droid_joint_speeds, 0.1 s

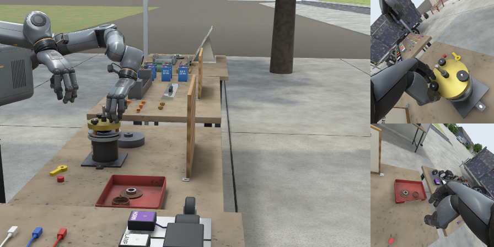R joints 127 84 -116 117 81 -67 79, 604 -264 292, 1 1 -100, 93 -37 1, 33, tips 17 22 123, 26 71 124, 6 71 124, -13 40 67. L joints 92 55 -82 93 122 -52 -35, 595 19 164, 1 -1 -100, -11 99 -1, 34, tips 17 -22 123, 26 -72 125, 6 -72 125, -13 -40 66. Torso joints 542. Base. Camera 1489 -1343 591, -40 87 -27, 91 42 1

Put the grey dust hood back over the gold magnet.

[0.00, 0.00, 0.00, 0.00, 0.00, 0.00, 0.00, 0.66, 0.000, 0.000, 0.000, 0.000, 0.000, 0.000, 0.000, 0.000, 0.000, 0.000, 0.000, 0.000, 0.03, 0.01, 0.04, -0.01, 0.02, -0.06, 0.02, 0.59, 0.004, 0.035, 0.000, 0.007, -0.036, 0.000, 0.000, -0.035, 0.000, 0.000, 0.000, 0.000, 0.000, 0.000, 0.000, 0.00]
